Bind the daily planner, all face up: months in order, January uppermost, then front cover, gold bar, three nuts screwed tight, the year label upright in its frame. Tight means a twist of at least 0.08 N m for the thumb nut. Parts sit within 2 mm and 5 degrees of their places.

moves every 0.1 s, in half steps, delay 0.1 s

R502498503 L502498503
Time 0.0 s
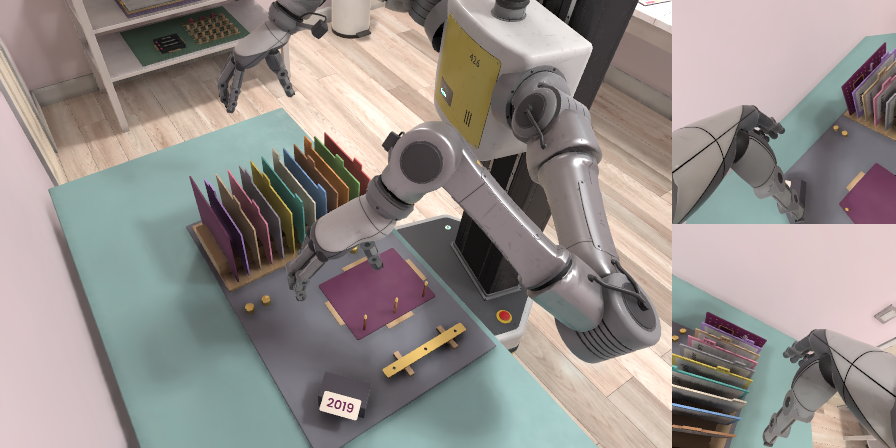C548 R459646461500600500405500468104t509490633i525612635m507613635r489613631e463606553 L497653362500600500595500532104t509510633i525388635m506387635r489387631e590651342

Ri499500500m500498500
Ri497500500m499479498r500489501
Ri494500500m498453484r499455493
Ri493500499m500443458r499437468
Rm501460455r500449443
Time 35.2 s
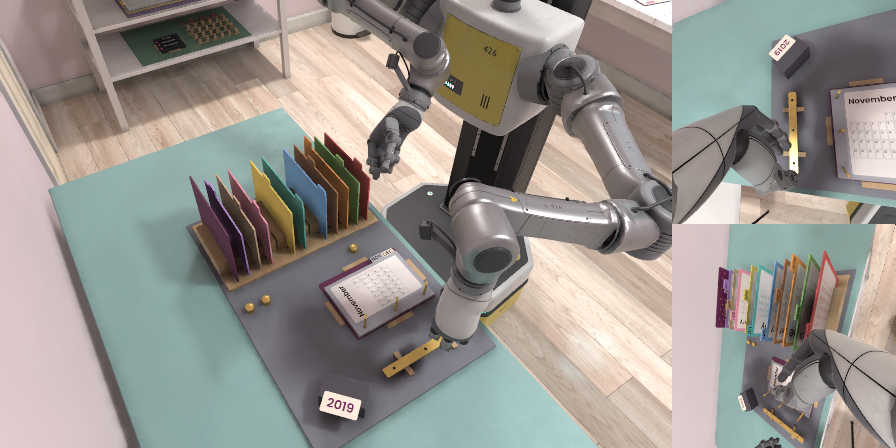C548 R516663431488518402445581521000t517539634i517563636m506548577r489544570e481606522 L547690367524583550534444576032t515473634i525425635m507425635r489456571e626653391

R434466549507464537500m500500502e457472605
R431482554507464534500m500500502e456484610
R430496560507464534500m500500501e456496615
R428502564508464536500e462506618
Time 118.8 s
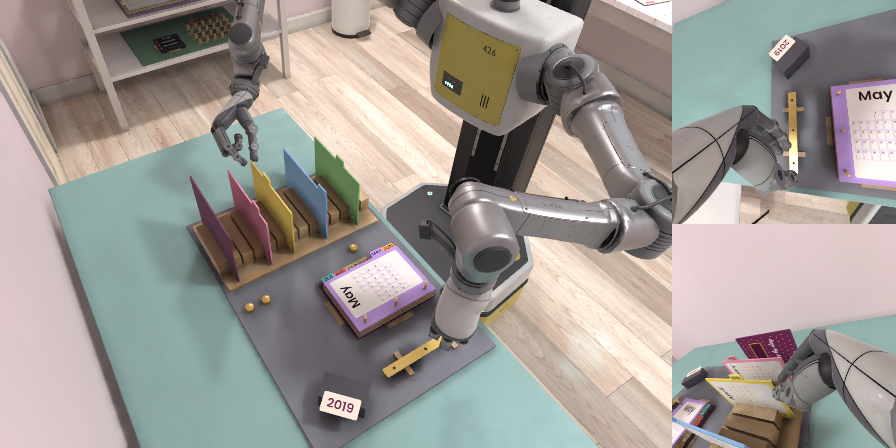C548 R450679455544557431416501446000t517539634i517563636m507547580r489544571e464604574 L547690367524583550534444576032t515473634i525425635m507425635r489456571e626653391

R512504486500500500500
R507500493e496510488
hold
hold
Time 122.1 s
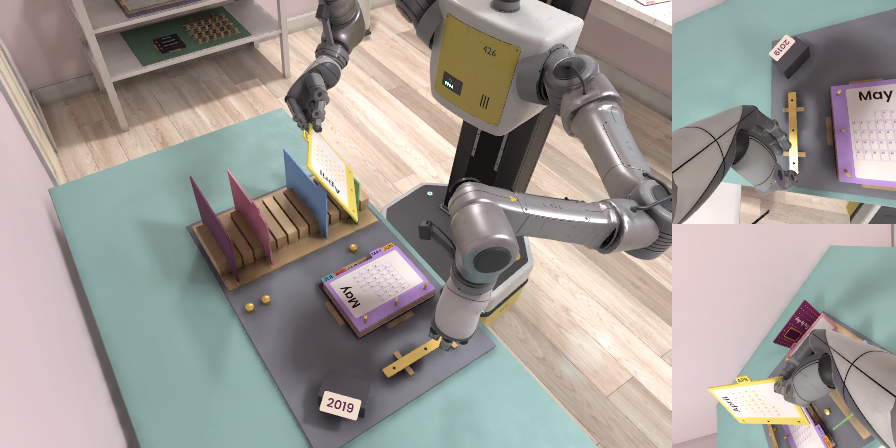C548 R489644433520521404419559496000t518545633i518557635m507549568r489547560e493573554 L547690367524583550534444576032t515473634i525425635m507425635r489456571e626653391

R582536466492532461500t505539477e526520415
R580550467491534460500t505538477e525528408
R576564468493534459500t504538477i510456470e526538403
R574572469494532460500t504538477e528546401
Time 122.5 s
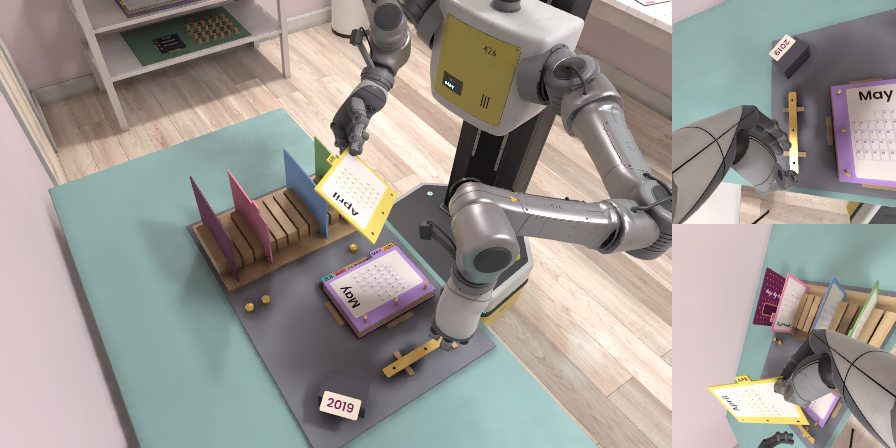C548 R505651425500512401440580510000t518545633i518557635m507549568r489547560e498577536 L547690367524583550534444576032t515473634i525425635m507425635r489456571e626653391

R572578470492532461500t504538477e529554403
R569580473492532461500t504538477e528560409
R557584477492530464500t504538477e522566418
R544586483494526467500t504538477e515570428
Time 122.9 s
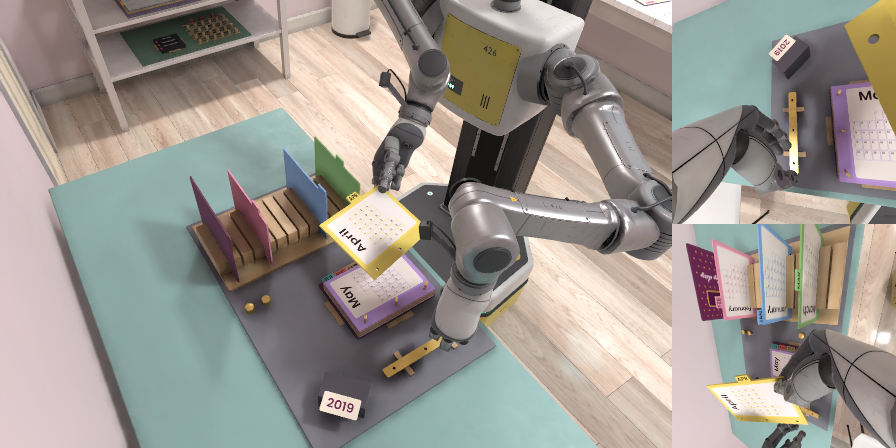C548 R520668418479510403469594517000t518545633i518557635m507549568r489547560e505587516 L547690367524583550534444576032t515473634i525425635m507425635r489456571e626653391

R535588487493524470500t504538477e510572439
R527584490494522475500t504538477
R519564496496516481500t504538477
R512538499498508487500t504538477
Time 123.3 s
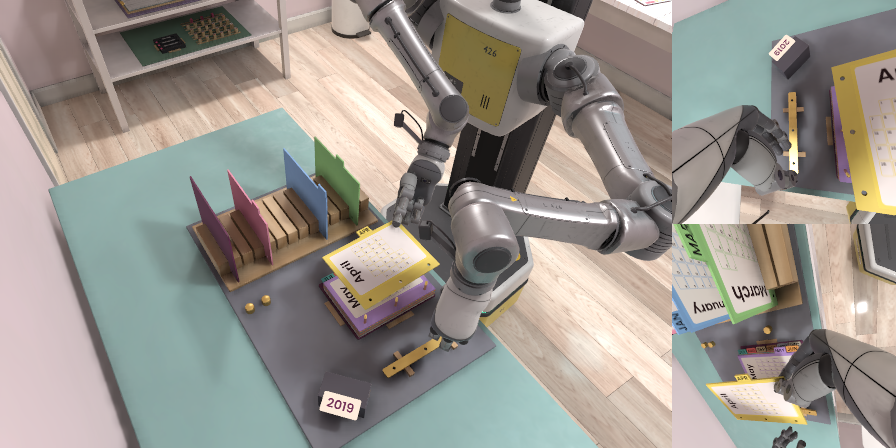C548 R527687414463512408494599516000t518545633i518557635m507549567r489547560e508601503 L547690367524583550534444576032t515473634i525425635m507425635r489456571e626653391

R506518501498504494500t504538477
R502504503t504538477
Rt504538477
Rt504538477
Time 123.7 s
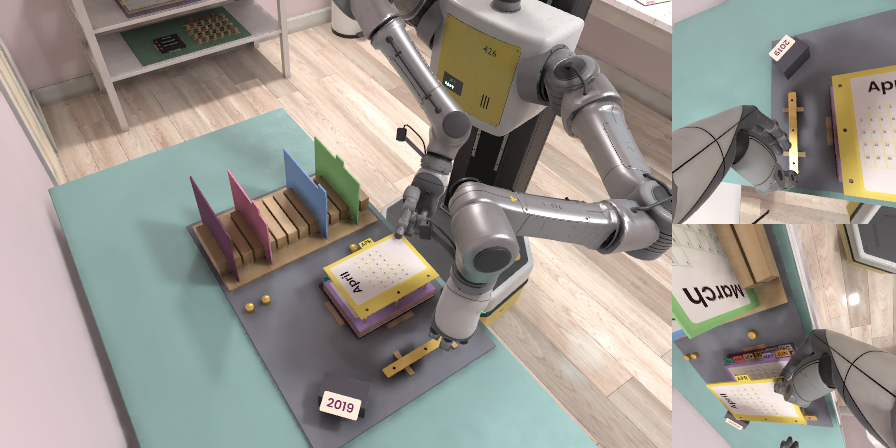C548 R529693414459514410500599515000t518545633i518557635m507549567r489547560e507606500 L547690367524583550534444576032t515473634i525425635m507425635r489456571e626653391

Rt504538477
Rt504538477i510456469
Rt504538477
Rt504538477
Rt504538477
R501502502501502502500t504538477
R502506503504502502500t504538477
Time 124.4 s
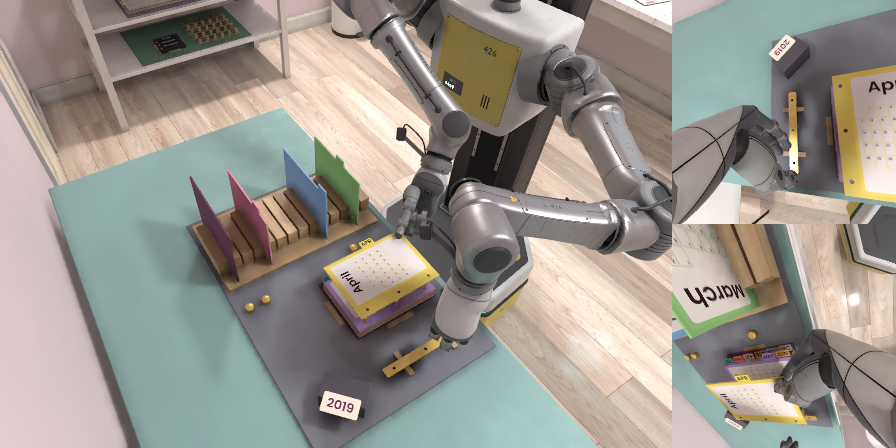C548 R529693414460514410500599515000t518545633i518557635m507549567r489547560e507606500 L547690367524583550534444576032t515473634i525425635m507425635r489456571e626653391

R502508503506502501500t504538477
R501508504504502502500t503538477
R501506504t503538477
R502504503t503538477
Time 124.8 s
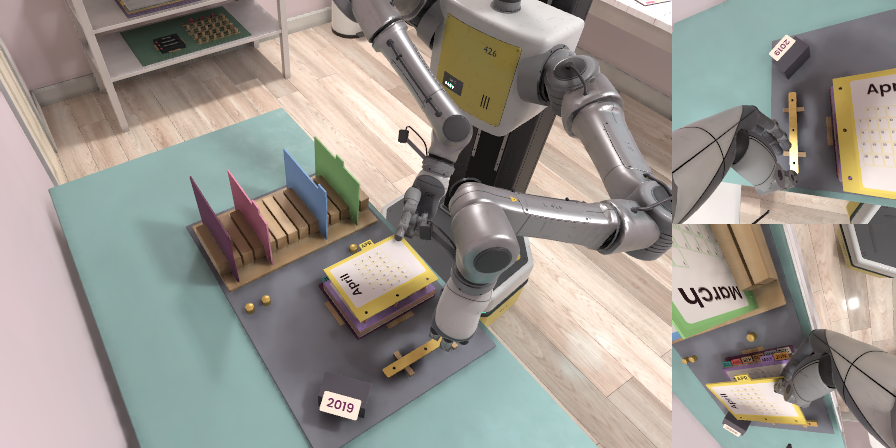C548 R529695414458516411499598518000t518545633i518557635m507549567r489547560e508607499 L547690367524583550534444576032t515473634i525425635m507425635r489456571e626653391

R502504503500500500500t503538477
R501506504t503538477
R498504501t503538477
R497502500t503538478
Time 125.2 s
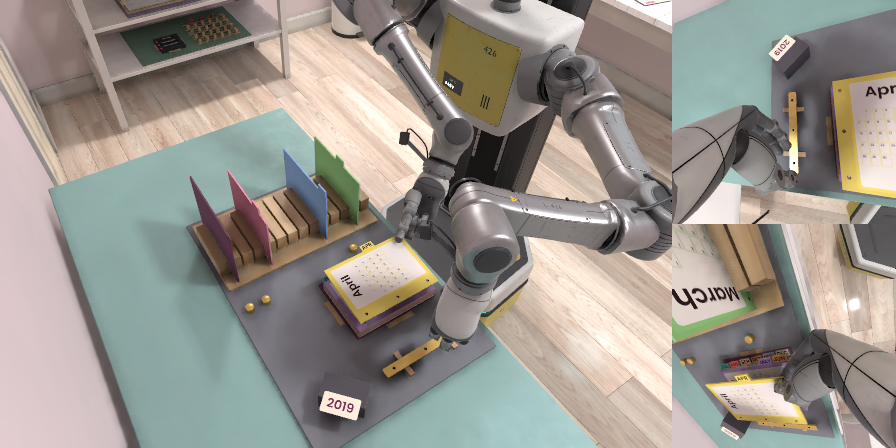C548 R529696414458516411499598519000t518545633i518557635m507549567r489547560e509608498 L547690367524583550534444576032t515473634i525425635m507425635r489456571e626653391

R498500501501500502500t503538478
R502500503504500502500t503538478
R502500503505500504500t503538478
R501500502506500505500t503538478
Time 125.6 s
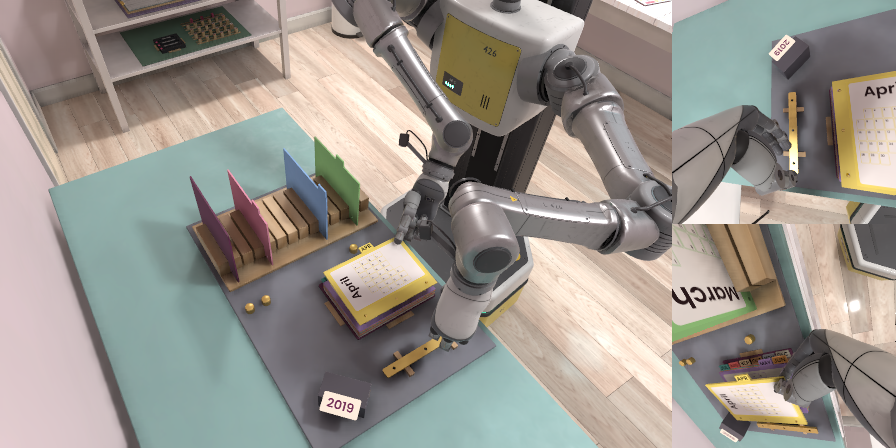C548 R529697414458518411498598520000t518545633i518557635m507549567r489547560e509608498 L547690367524583550534444576032t515473634i525425635m507425635r489456571e626653391

R501500502509500506500t503538478e514502492
R503502500509500506500t503538478
R503502500509500506500t503538478
R500500500509500506500t503538478
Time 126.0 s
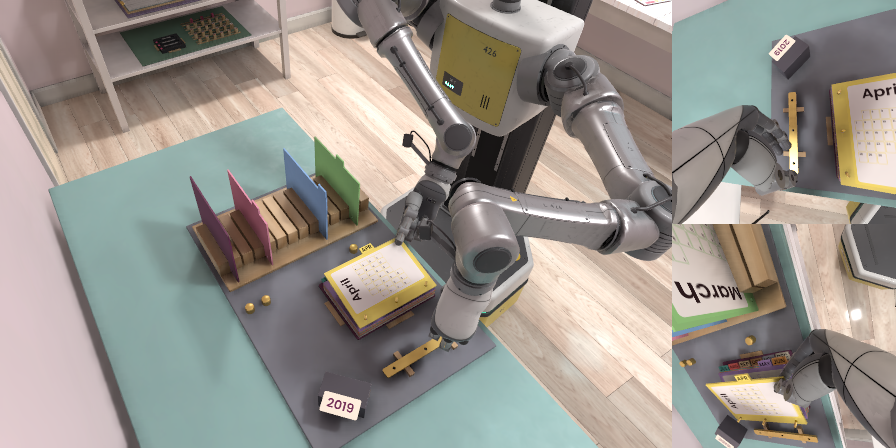C548 R529698414457521412494596526000t518545633i518557635m507549567r489547560e512608497 L547690367524583550534444576032t515473634i525425635m507425635r489456571e626653391

Rt503538478
Rt503538478
Rt503538478
Rt503538478
Rt503538478
Rt503538478
Rt501530485i507464479
Rt500511496i502487495
Rt500500499i500501500
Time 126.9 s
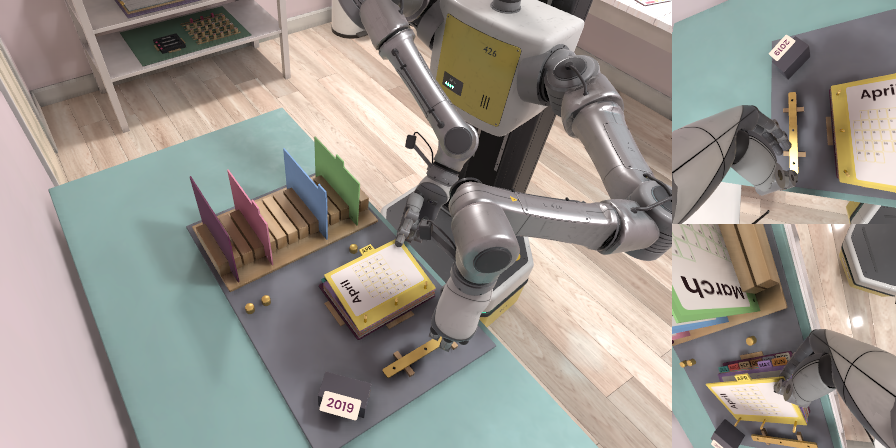C548 R529698413457524413492595530000t518545633i518557635m507549567r489547560e513609496 L547690367524583550534444576032t515473634i525425635m507425635r489456571e626653391

Rt500500499
Ri500501500
Rt500500499
Rt500498500i500502499
hold
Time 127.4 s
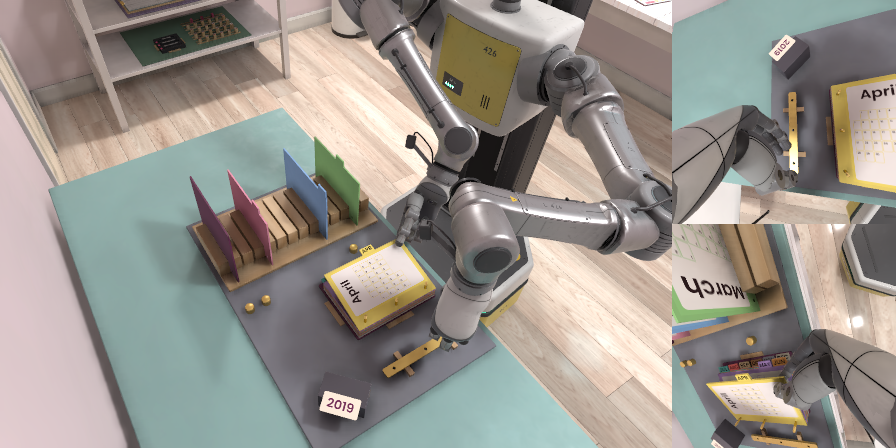C548 R529698413457524413492595530000t517543633i518560636m507549567r489547560e513609496 L547690367524583550534444576032t515473634i525425635m507425635r489456571e626653391

R502498503i500502499
R503498508i500501500
R505496511
R510494520
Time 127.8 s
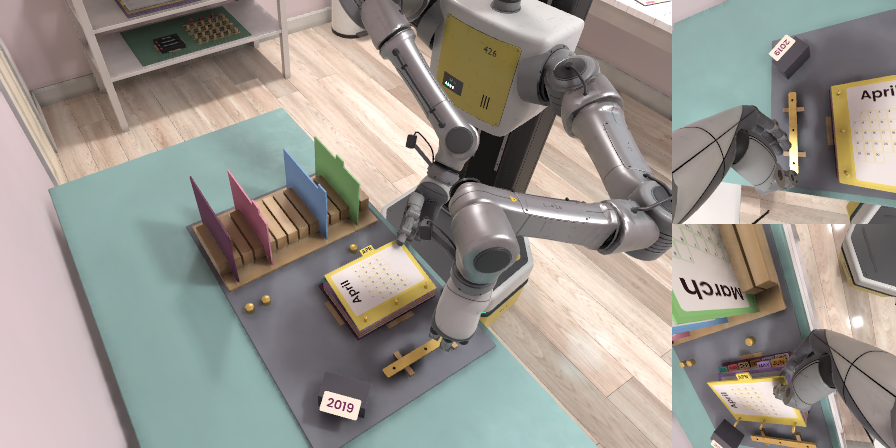C548 R530698414457524413492595530000t517541633i518562635m507549567r489547560e513609496 L547690367524583550534444576032t515473634i525425635m507425635r489456571e626653391

R513490528i500499500
R506470533502494506500
R494444533504488512500
R480414534506480518500m500500501r500500501e488432548
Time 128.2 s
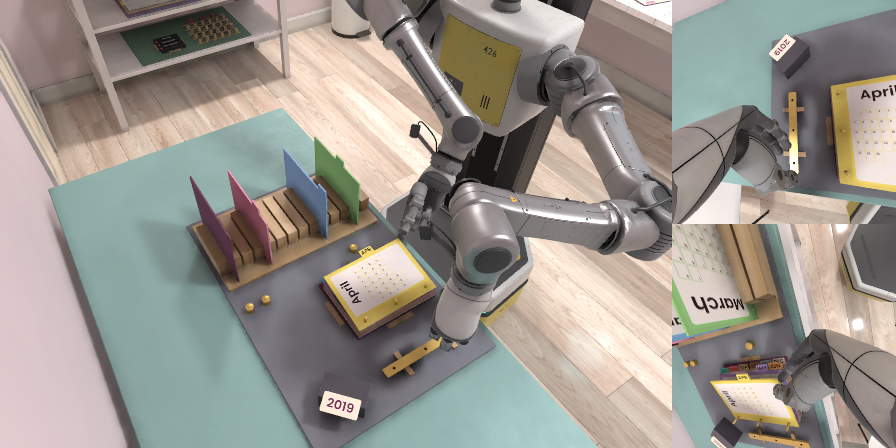C548 R531694419459523412488594531000t517541633i518562635m507548567r489547560e513605498 L547690367524583550534444576032t515473634i525425635m507425635r489456571e626653391

R468394535507474524500t500499501m500499505r500498505e480420566
R461394535510470527500t499498501i499500500m500499504r500497507e475426575
R457406536508468529500i499501500m500499507r500497507e470438578
R453426538509466530500r500499505e467450575
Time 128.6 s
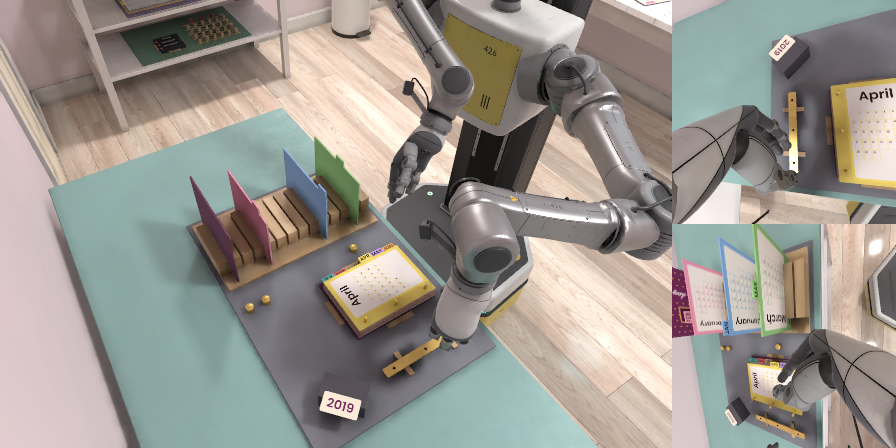C548 R525673426473523406466589531000t517540634i517562635m507547572r489544566e509589511 L547690367524583550534444576032t515473634i525425635m507425635r489456571e626653391

R452440539510466532500r500500504e468458572
R450450540510464532500m499500502e467466575
R450456543510464532500m499500502e467472578
R449466549510464532500t500499500m500500502e465478579
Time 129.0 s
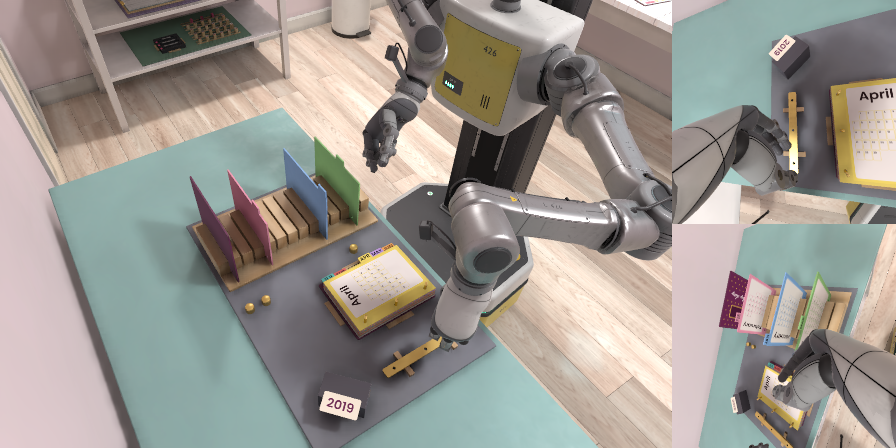C548 R516661434493526404439575525000t517539634i517563635m507547577r489544571e502579529 L547690367524583550534444576032t515473634i525425635m507425635r489456571e626653391

R448478554510466532500m500500502e464484577
R447490560509464533500m500500502e463490578
R446500566510464532500m500500502e464496580
R447504567510466532500e465500582
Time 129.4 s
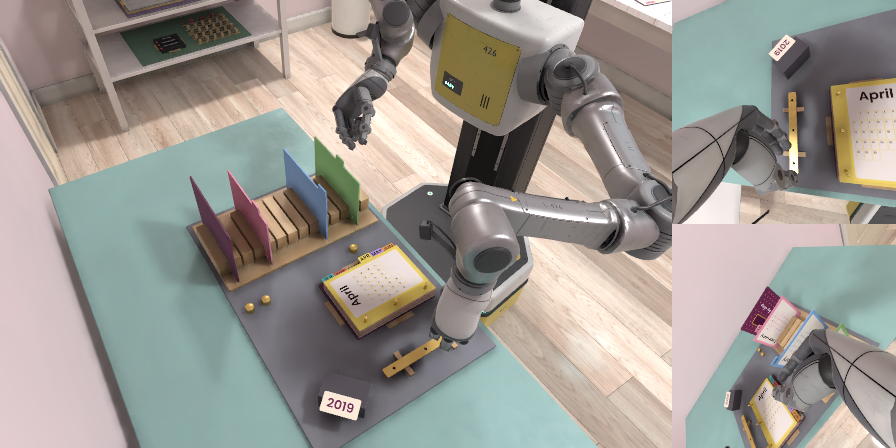C548 R505658446512534407418557510000t517538634i517563635m507547579r489544571e495574546 L547690367524583550534444576032t515473634i525425635m507425635r489456571e626653391

R449504566510466532500e470502583
R448504564510464532500e476502583
R451506562510464532500e483502579
R456506556510464532500e484506570
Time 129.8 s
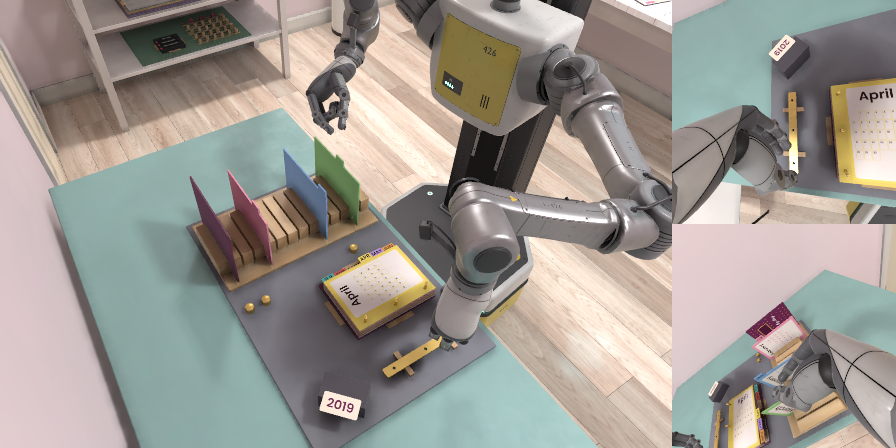C548 R494660460527546415407536490000t517538634i517563635m507547580r489544571e488574565 L547690367524583550534444576032t515473634i525425635m507425635r489456571e626653391

R464508546510464532500e480516561
R470510531510466532500e475522547
R477514519509466530500e476526532
R487524509509466530500e475526510
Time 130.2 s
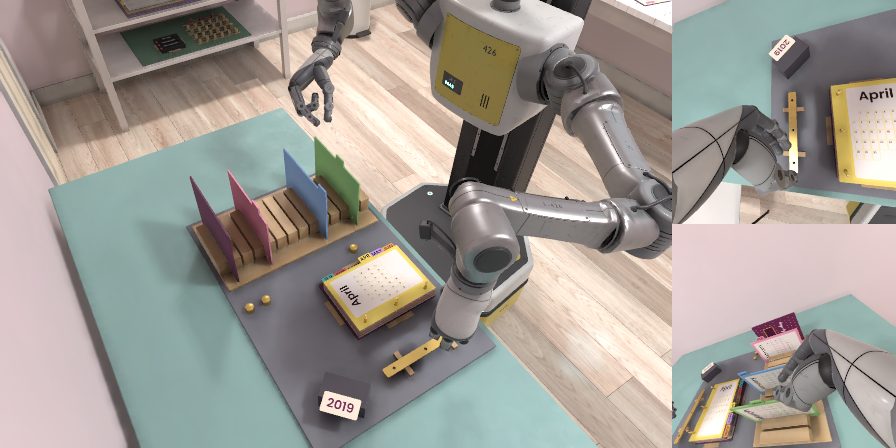C548 R488663468535559427407515467000t517538634i517563635m507547580r489544571e484577579 L547690367524583550534444576032t515473634i525425635m507425635r489456571e626653391

R495534503510468527500e477522489
R500534497507476520500e479520481
R502526496504486512500e480520482
R503512498502494506500
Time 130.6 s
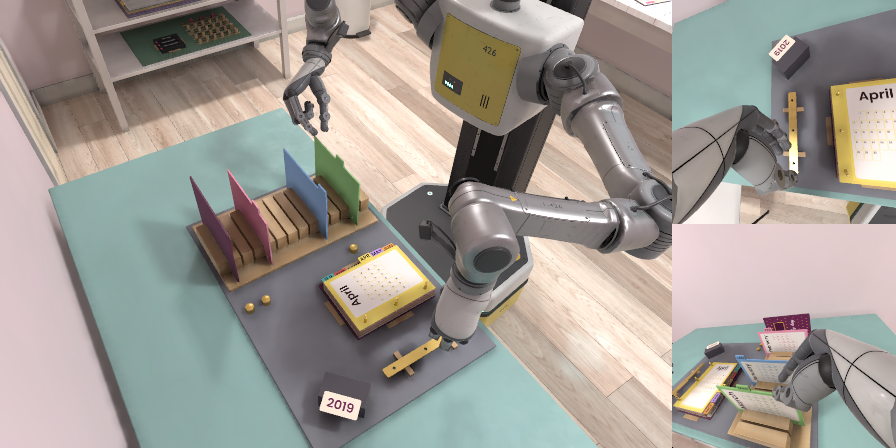C548 R487670469538570439414502449000t517538634i517563635m507547580r489544571e480581580 L547690367524583550534444576032t515473634i525425635m507425635r489456571e626653391

R501502502500498503500
R502498503
hold
hold
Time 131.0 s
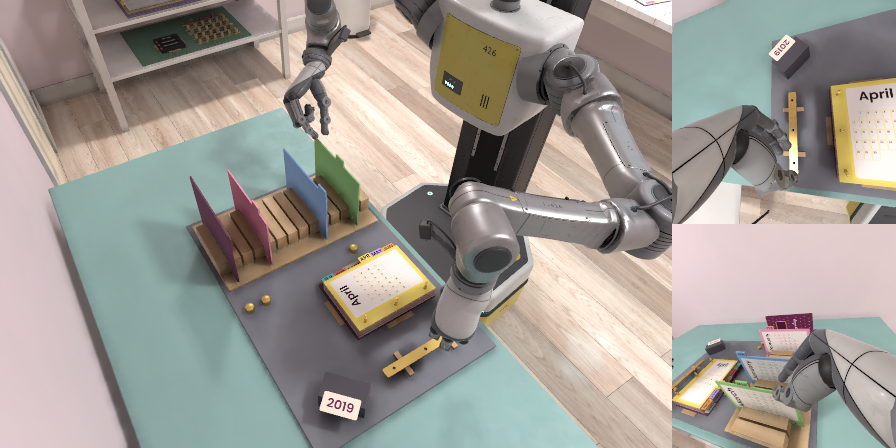C548 R487671469538571440415500447000t517538634i517563635m507547580r489544571e478583579 L547690367524583550534444576032t515473634i525425635m507425635r489456571e626653391

hold
R502504499
R505510497500498500500
R509518491
R512522489500498500500
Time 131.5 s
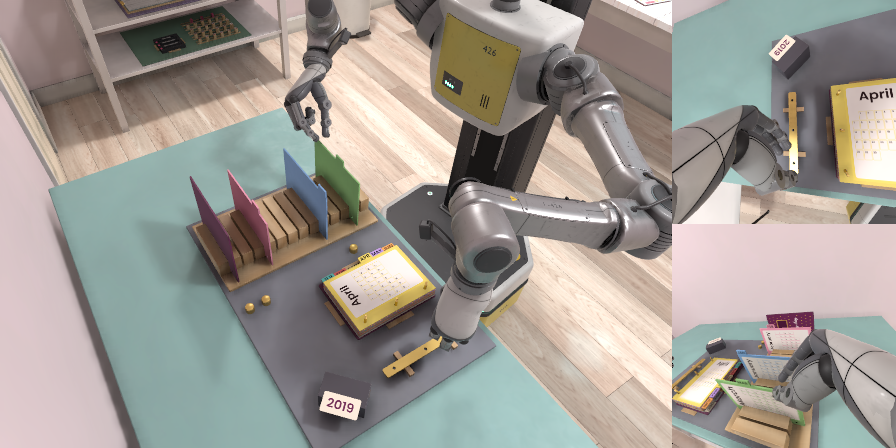C548 R487673468538571440415501447000t517538634i517563635m507547580r489544571e477584578 L547690367524583550534444576032t515473634i525425635m507425635r489456571e626653391

R512524489500498500500
R510520490
R505514494
R503508498
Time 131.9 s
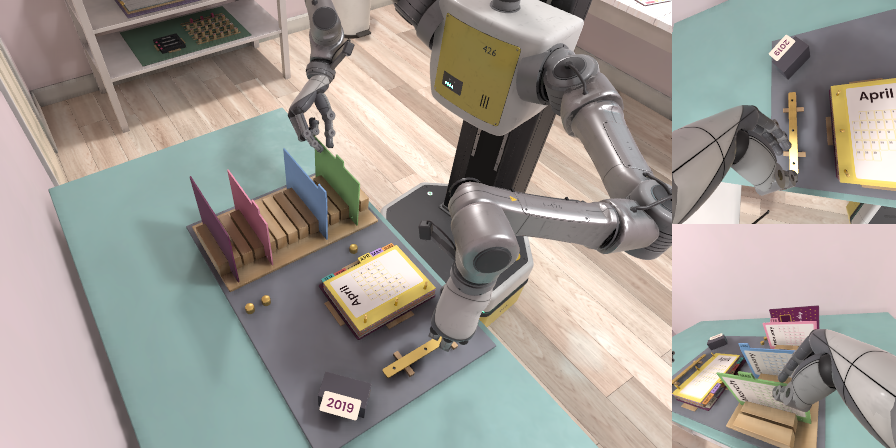C548 R490678465539571441416501446000t517538634i517563635m507547580r489544571e474588573 L547690367524583550534444576032t515473634i525425635m507425635r489456571e626653391

hold
hold
R501498502
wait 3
Rt500502500i500498500
Rt500503500i500496500
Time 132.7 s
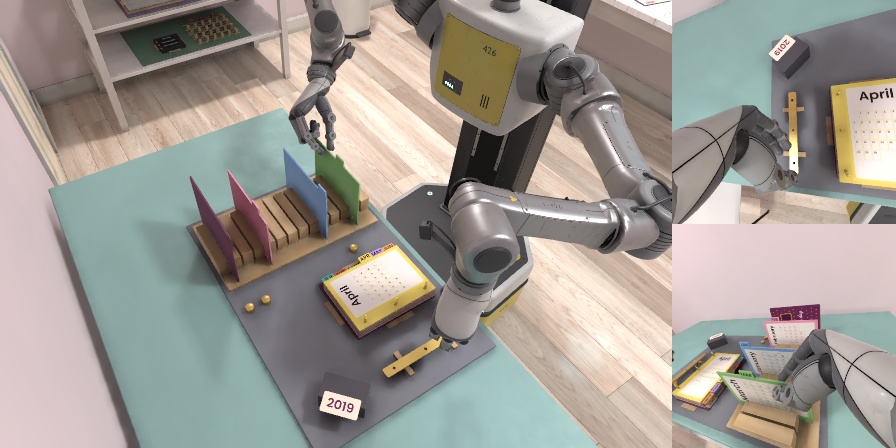C548 R490678464539571441416501446000t517538634i517563635m507547580r489544571e473590572 L547690367524583550534444576032t515473634i525425635m507425635r489456571e626653391

hold
Rt500503500i500496500
Rt500503500i500496500
Ri501496500
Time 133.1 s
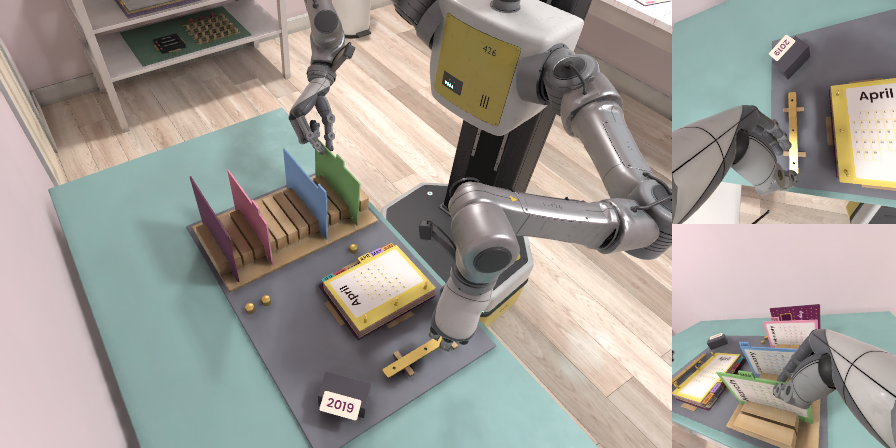C548 R490678464539571441416501446000t517541634i517559636m507547580r489544571e473590572 L547690367524583550534444576032t515473634i525425635m507425635r489456571e626653391

Rt501507498i502491497
Rt503525489i505475487m500500497r500500497
Rt505539477i508462475
Rt506542474i509460472m500500496r500500497
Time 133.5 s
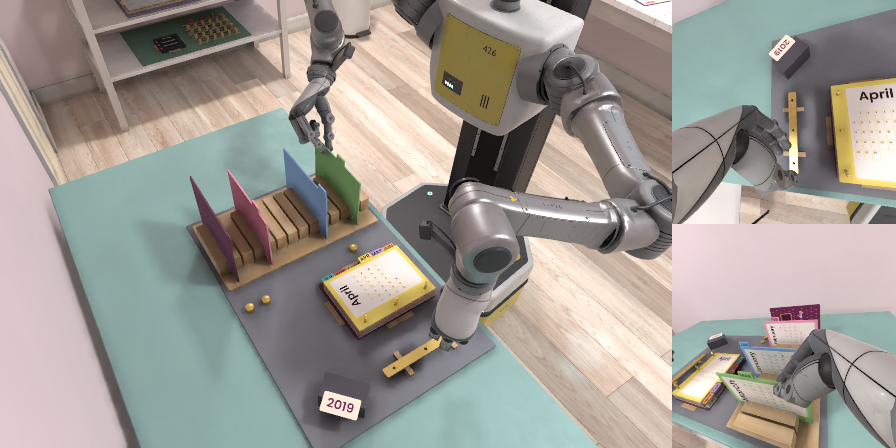C548 R490678464539571441416501446000t517543634i518556635m507547578r489544569e473590572 L547690367524583550534444576032t515473634i525425635m507425635r489456571e626653391

Rt506542474i509460472m500500497r500500497
Rt506541475m500500497r500500497
Rt506541476m500500497r500500497e491512501
Rt505540476m500500497r500501497e476532515
Rt505541476m500500497r500501497e465550523
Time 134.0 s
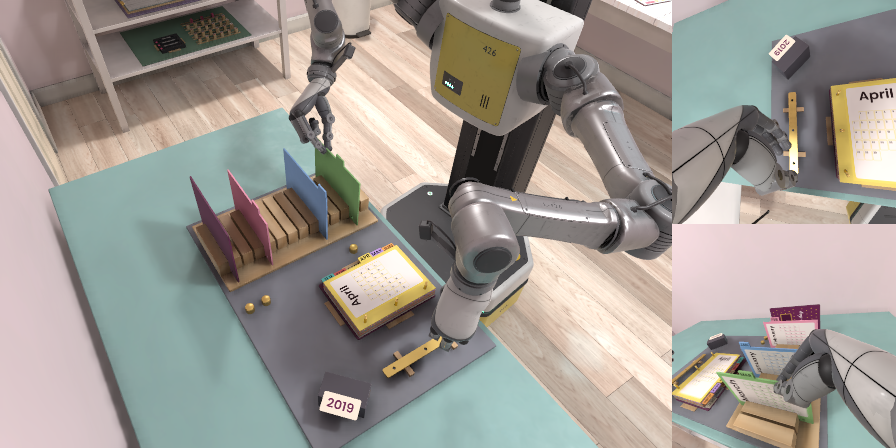C548 R490678464538571441416500446000t518544633i518556635m507547574r489544565e472590573 L547690367524583550534444576032t515473634i525425635m507425635r489456571e626653391

Rt506541476m500500497r500501497e461558525
Rt506541475m500500497e463562524
Rt505540476m500501497r500501498e465566523
Rt505540476i509459472e466568522
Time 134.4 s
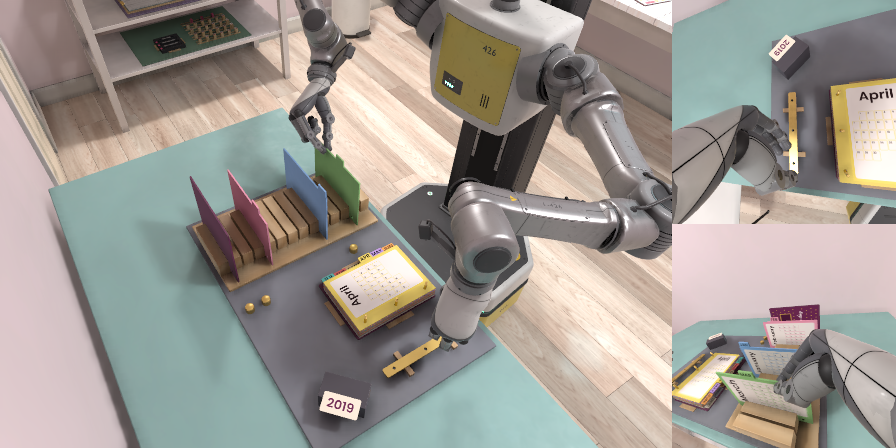C548 R490678464538571441416500446000t518544633i518556635m507547570r489545561e465601578 L547690367524583550534444576032t515473634i525425635m507425635r489456571e626653391

Rt505540476m500501499r500501499e470570519
Rt505540476e471572518
Rt505540476e473574514
Rt505540476e477572512
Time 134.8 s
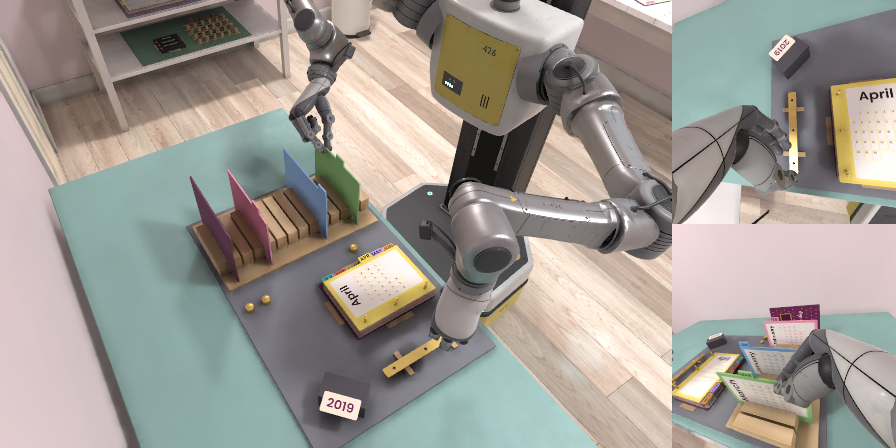C548 R490678464538571441416501446000t518544633i518556635m507548568r489546560e459615583 L547690367524583550534444576032t515473634i525425635m507425635r489456571e626653391

R501492502t505540476e486548508
R501480502t505540476
R502456503t505540476
R502428503t505540476
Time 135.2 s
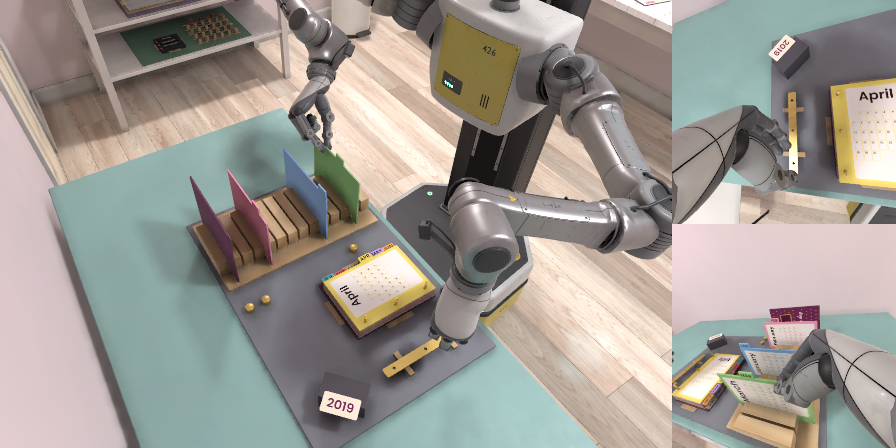C548 R490677464538571441416501446000t518544633i518556635m507548568r489546560e456624585 L547690367524583550534444576032t515473634i525425635m507425635r489456571e626653391

R501402502t505540476
R501382502t505540476
R502376499499500498500t505540476e520454510
R504384495498504494500t505540476e518456502
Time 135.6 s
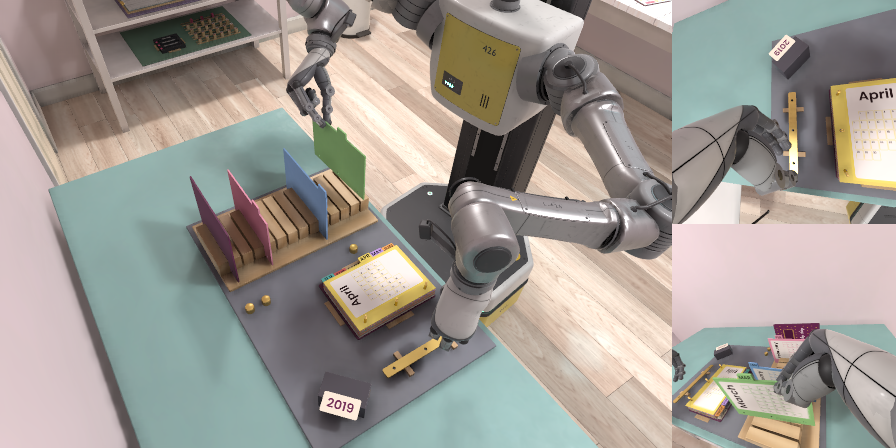C548 R490658464538571441416501446000t518545633i518556635m507548568r489546560e459616588 L547690367524583550534444576032t515473634i525425635m507425635r489456571e626653391

R511418485497512485500t505540476
R519454474494522475500t505540476
R522484465494528467500t505540476
R524498461492532464500t505540476
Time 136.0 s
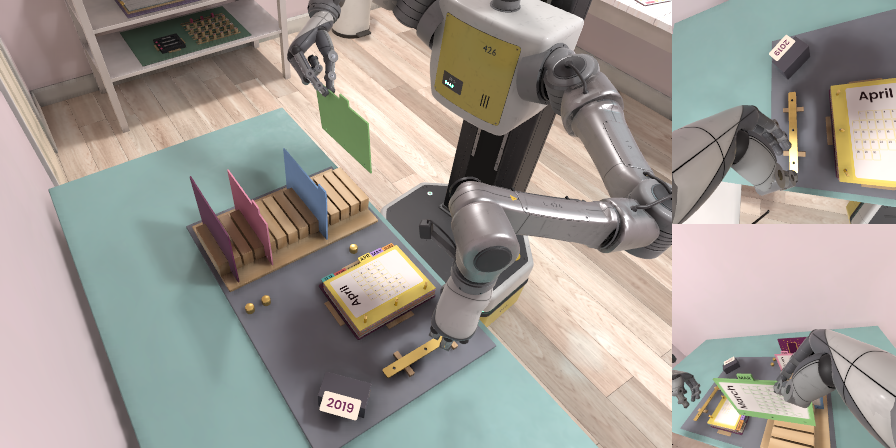C548 R492640461540565436412509454000t518545633i518556635m507548568r489546560e462608585 L547690367524583550534444576032t515473634i525425635m507425635r489456571e626653391

R527504459490534463500t505540476
R530506459492534461500t505540476
R530510456492534461500t505540476
R531514454493534463500t505540476
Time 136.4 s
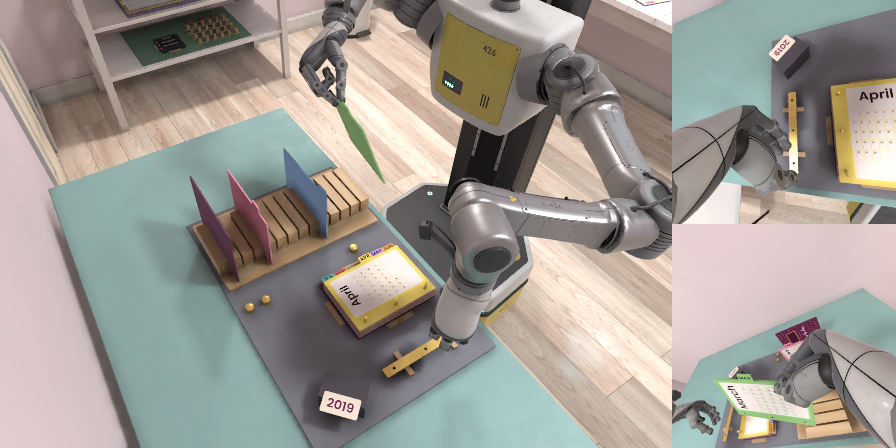C548 R497640451539550423409532474000t518545633i518556635m507548568r489546560e462606573 L547690367524583550534444576032t515473634i525425635m507425635r489456571e626653391

R532518452493534463500t505540476e514496419
R534520451492536461500t505540476
R534522451492536461500t505540476
R536524450492534461500t505540476
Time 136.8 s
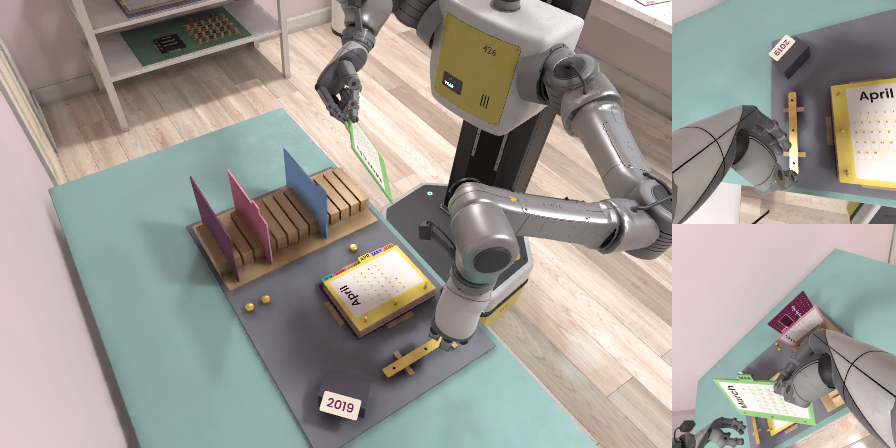C548 R503643440530536412417556494000t518545633i518557635m507548568r489546560e465606556 L547690367524583550534444576032t515473634i525425635m507425635r489456571e626653391

R534532451492534461500t505540476
R534544451493534463500t505540476
R533558454493534463500t505540476i509458471
R532570455492534461500t505540476
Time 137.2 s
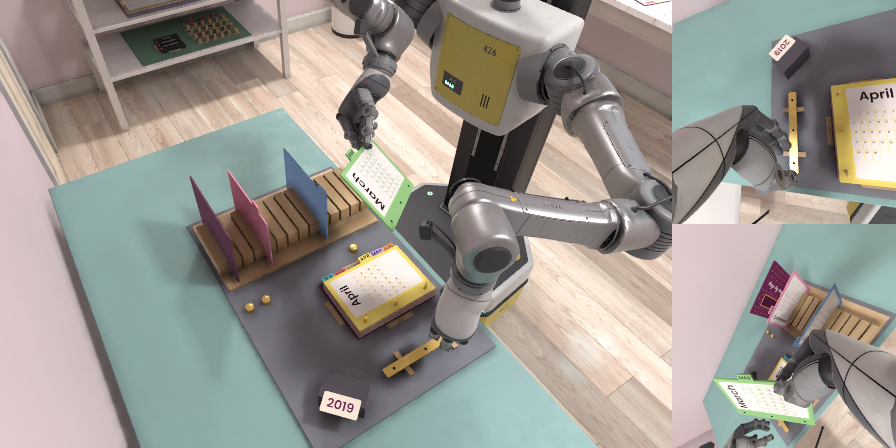C548 R510650428516525404437577510000t518545633i518557635m507548568r489546560e468610538 L547690367524583550534444576032t515473634i525425635m507425635r489456571e626653391

R531576458490534463500t505540476
R531578458490534463500t505540476e525558428
R528580463492532464500t505540476
R523586471493530466500t505540476
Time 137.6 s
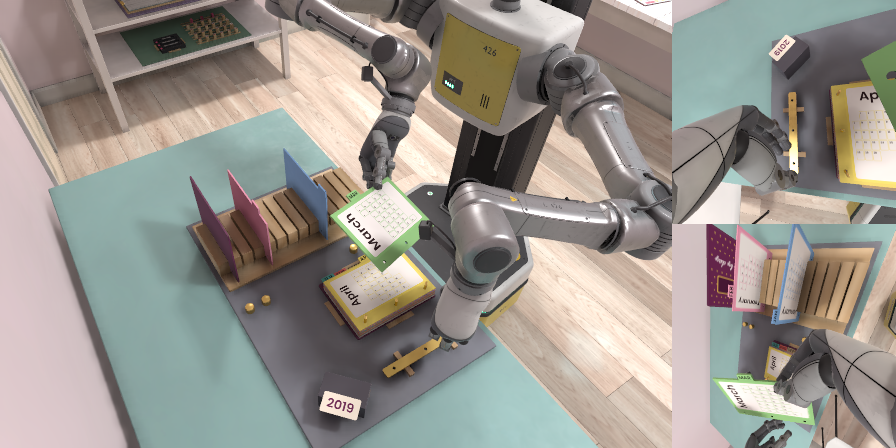C548 R516666418497517402464592517000t518545633i518557635m507548568r489546560e473622522 L547690367524583550534444576032t515473634i525425635m507425635r489456571e626653391

R519590479494528467500t505540476
R516586484495526472500t505540476
R510568490497518478500t505540476
R507544495497512485500t505540476
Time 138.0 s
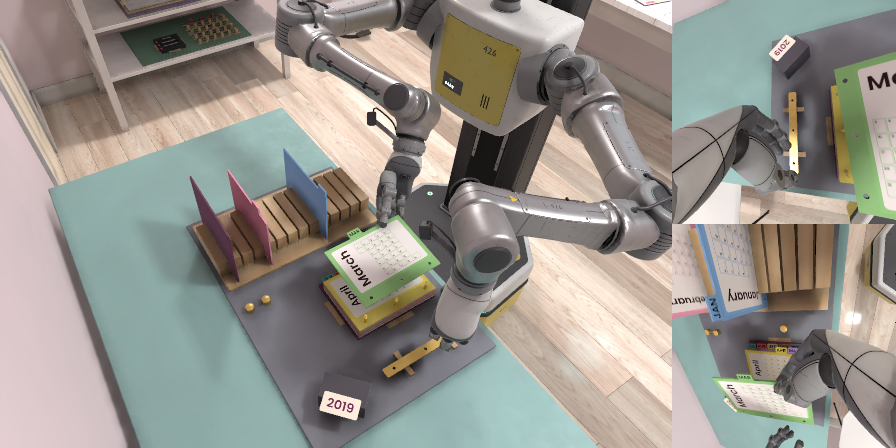C548 R520685412480516403491598518000t518545633i518557635m507548568r489546560e477637512 L547690367524583550534444576032t515473634i525425635m507425635r489456571e626653391

R503520500497506492500t505540476
Rt505540476
R500498503t505540476
Rt505540476
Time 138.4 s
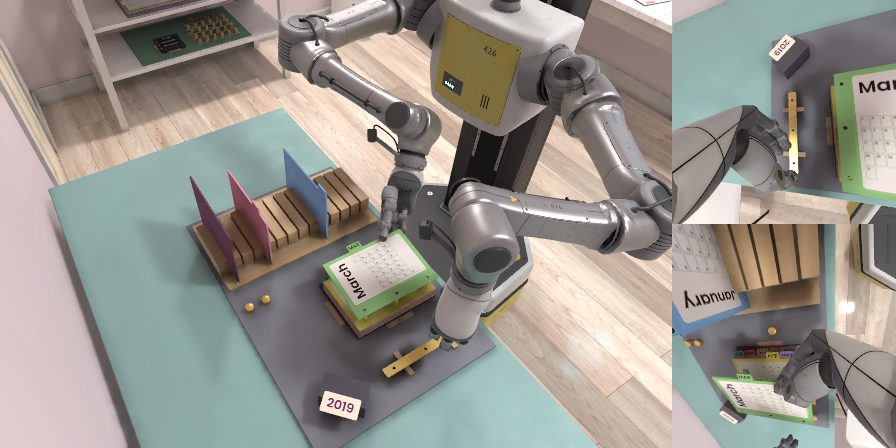C548 R520691411475516404498599517000t518545633i518557635m507548568r489546560e477643511 L547690367524583550534444576032t515473634i525425635m507425635r489456571e626653391

Rt505540476
Rt505540476
Rt505540476
Rt505540476
Rt505540476
R501502504t505540476
R501506504t505540476
R501510504497500500500t506540476
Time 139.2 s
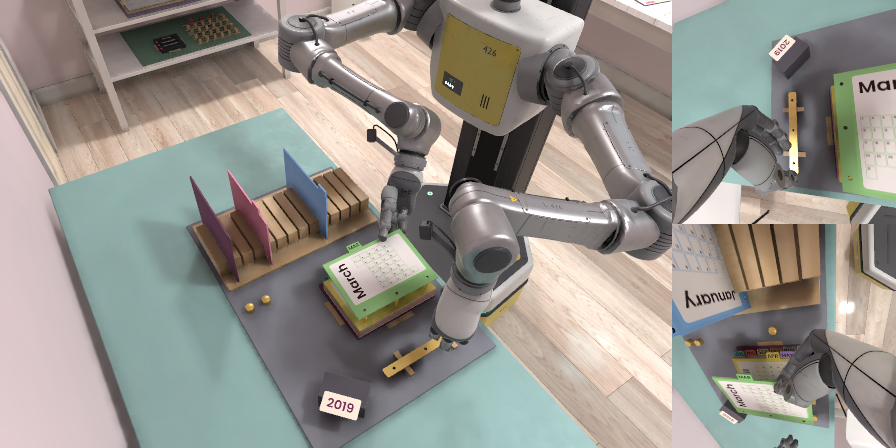C548 R520691411475516404498599517000t518545633i518557635m507548568r489546560e477643511 L547690367524583550534444576032t515473634i525425635m507425635r489456571e626653391

R502512506496498498500t506540476
R502512506t506540476
R501510504t506540476
R502508503497500500500t506540476
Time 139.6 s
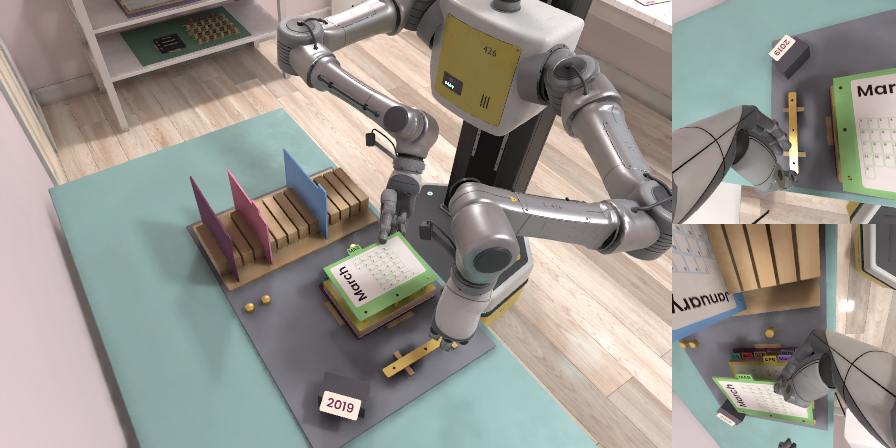C548 R520694411476515404499599515000t518545633i518557635m507548568r489546560e476645511 L547690367524583550534444576032t515473634i525425635m507425635r489456571e626653391

R501506504t506540476
R501506504t506540476
R501504504t506540476
R501504502t506540476
